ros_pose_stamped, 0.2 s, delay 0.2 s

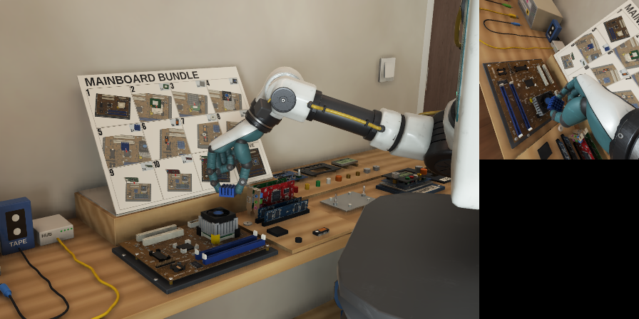R 461 -396 121, -1 3 -100, 99 12 -1, 14, tips 15 26 124, 15 66 125, 7 45 62, -10 43 56, -22 41 51. Base. Camera 86 490 432, 36 -90 -26, -93 -37 1
pose: {position: {x: 0.4612, y: -0.3963, z: 0.1213}, orientation: {x: -0.663, y: -0.749, z: -0.005, w: 0.013}}
gripper: {position: 0.0143}
thumb: {thumb_x: 0.0150, thumb_y: 0.0262, thumb_z: 0.1241}
index: {index_x: 0.0153, index_y: 0.0658, index_z: 0.1254}
middle: {middle_x: 0.0066, middle_y: 0.0450, middle_z: 0.0624}
ring: {ring_x: -0.0099, ring_y: 0.0429, ring_z: 0.0559}
little: {little_x: -0.0217, little_y: 0.0415, little_z: 0.0510}
base: {forward: 0.0000, left: 0.0000, turn_left: 0.000}

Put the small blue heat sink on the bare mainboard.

pose: {position: {x: 0.4709, y: -0.3759, z: 0.1290}, orientation: {x: -0.720, y: -0.694, z: -0.003, w: -0.002}}
gripper: {position: 0.0006}
thumb: {thumb_x: 0.0168, thumb_y: 0.0407, thumb_z: 0.1205}
index: {index_x: 0.0172, index_y: 0.0521, index_z: 0.1217}
middle: {middle_x: 0.0066, middle_y: 0.0451, middle_z: 0.0623}
ring: {ring_x: -0.0100, ring_y: 0.0432, ring_z: 0.0557}
little: {little_x: -0.0212, little_y: 0.0407, little_z: 0.0517}
